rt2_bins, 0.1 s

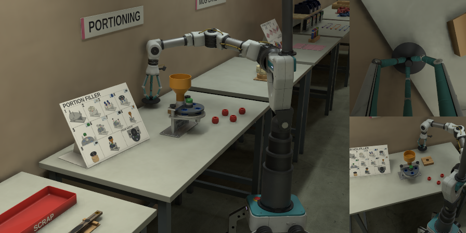R 682 -404 56, 7 -4 -100, -4 100 -4, 17, tips 0 -12 198, 14 8 199, -14 8 199. Base. Camera 655 2280 900, -4 -94 -34, -100 4 0

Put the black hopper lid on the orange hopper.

0 126 134 146 128 128 134 252 128 128 128 128 128 128 128 128 128 128 128 128
